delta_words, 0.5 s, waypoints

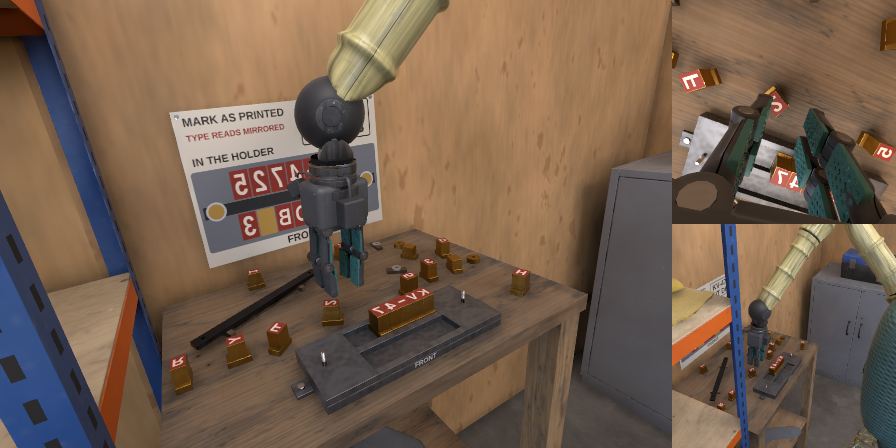R -22 229 447, -6 100 8, 84 1 54, 34. Base. Camera 316, -4 32 95, 99 11 0

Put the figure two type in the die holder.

R left 17 down 16 away 21 tipnear 6 cw 34 tipright 2 B500500500
